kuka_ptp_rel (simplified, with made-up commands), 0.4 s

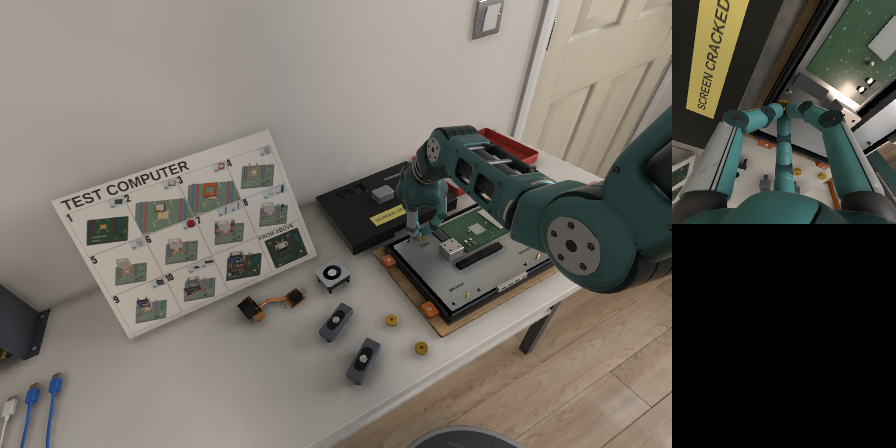R joints -37 10 77 10 -48 165, 409 267 53, -1 0 -100, -66 -75 1, 6, tips 0 -11 153, 11 6 153, -9 5 153. Torso joints 829. Base. Camera -113 183 559, 65 36 -67, 37 -92 -13

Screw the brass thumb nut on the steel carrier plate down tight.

PTP_REL {A1 6.11, A2 5.75, A3 -8.69, A4 25.57, A5 -17.77, A6 -50.87}
GRIP(4.8)
SET_index({index_x -1.7, index_y -1.7, index_z -0.4})
SET_middle({middle_x -0.4, middle_y 0.2, middle_z -1.2})
